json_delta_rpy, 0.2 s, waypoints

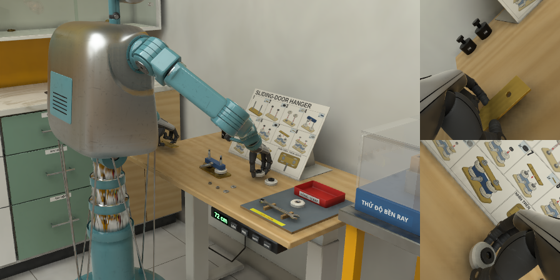R 502 -262 25, 0 0 -100, 99 15 0, 40, tips 16 16 125, 21 72 126, 4 70 125. L 407 231 18, 0 -1 -100, -100 1 0, 17, tips 17 -25 106, 17 -68 108, 6 -45 63. Base. Camera -779 -1623 749, 58 76 -31, 79 -61 0

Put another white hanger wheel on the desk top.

{"right": {"position": {"x": -0.4, "y": -0.1, "z": -11.1}, "rotation": {"roll": -0.1, "pitch": -0.2, "yaw": -0.1}, "grip": 0.26, "thumb": {"thumb_x": 0.1, "thumb_y": 8.9, "thumb_z": -1.0}, "index": {"index_x": 0.0, "index_y": -6.1, "index_z": -1.0}, "middle": {"middle_x": 0.0, "middle_y": -2.1, "middle_z": -1.0}}, "left": {"position": {"x": -0.4, "y": -0.2, "z": 0.9}, "grip": 0.03, "thumb": {"thumb_x": 0.3, "thumb_y": -4.8, "thumb_z": -1.8}, "index": {"index_x": 1.4, "index_y": 8.3, "index_z": -3.6}, "middle": {"middle_x": 0.0, "middle_y": 0.5, "middle_z": 0.6}}, "base": {"forward": -0.6, "left": 0.0, "turn_left": 0.0}}
